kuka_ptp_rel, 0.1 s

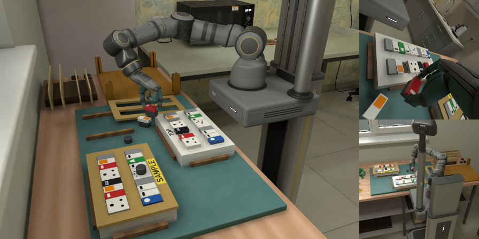R joints 40 78 85 78 -41 90 -93, 466 100 915, 0 0 -100, -65 76 0, 25, tips 14 13 105, 13 63 105, 6 38 53. Torso joints 536. Base. Camera 681 949 1321, -30 -83 -46, -94 34 0

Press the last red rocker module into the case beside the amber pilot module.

PTP_REL {A1 -0.66, A2 -0.11, A3 0.05, A4 0.56, A5 -0.21, A6 1.58, A7 -2.37}
GRIP(9.6)
